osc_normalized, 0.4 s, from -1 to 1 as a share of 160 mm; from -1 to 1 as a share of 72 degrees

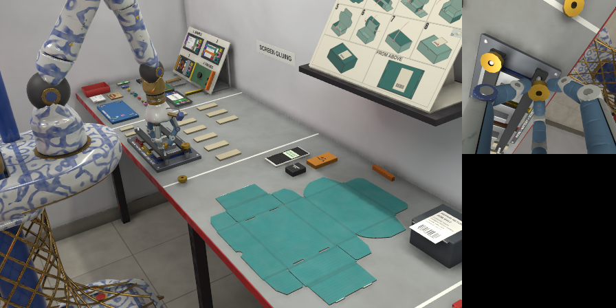R 370 27 88, 1 1 -100, -100 6 -1, 25, tips 0 -20 145, 18 11 146, -17 11 146. Base. Camera -121 -1381 808, 41 78 -47, 86 -50 -7

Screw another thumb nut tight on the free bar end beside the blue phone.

[0.007, 0.000, -0.094, -0.002, 0.003, -0.003, 0.87, 0.000, 0.006, 0.004, -0.008, -0.012, -0.004, 0.003, -0.007, -0.003, 0.000, 0.000, 0.000]
